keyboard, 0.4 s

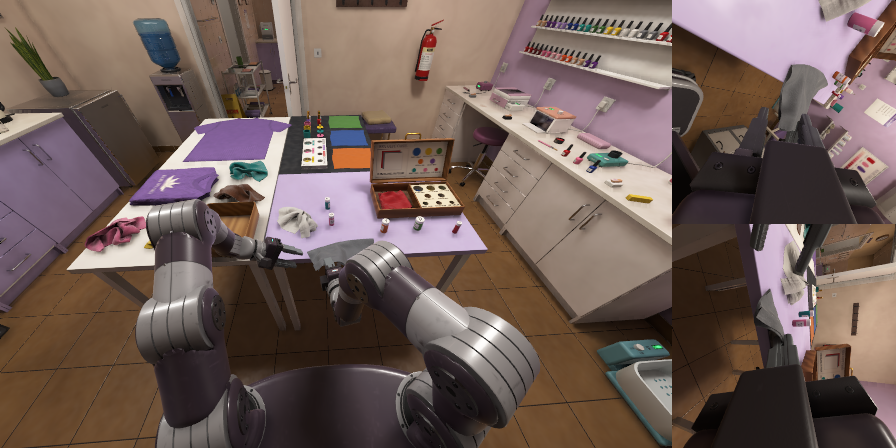R -26 652 459, -25 31 92, -8 -95 29, 2. L -142 648 473, 78 58 21, 46 -77 43, 44. Base. Camera 1506, 0 71 71, 100 0 0

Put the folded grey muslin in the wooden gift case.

R> x2 L> d2 f9 i1 l2
